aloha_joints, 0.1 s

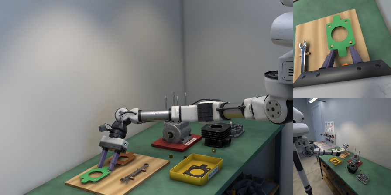R joints 27 74 -80 51 -71 73 -73, 909 129 29, 0 65 -76, 100 -1 -1, 46. Torso joints 661. Base. Camera -60 1241 680, 54 -80 -25, -84 -55 -6
[0.471, 1.286, -1.393, 0.894, -1.231, 1.278, -1.272, 0.41, 0.661, 0.000, 0.000, 0.000]

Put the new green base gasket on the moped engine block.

[0.471, 1.286, -1.393, 0.894, -1.231, 1.278, -1.272, 0.13, 0.661, 0.000, 0.000, 0.000]
